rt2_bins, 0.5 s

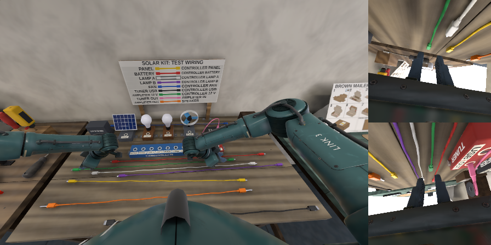R 430 -197 59, 16 -75 -65, 98 20 0, 22. L 427 434 57, -2 76 -64, -100 -2 0, 25. Base. Camera 113 -4 569, 75 -3 -67, -5 -100 0

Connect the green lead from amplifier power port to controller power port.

0 132 112 120 128 128 128 205 128 142 122 128 128 128 198 128 128 128
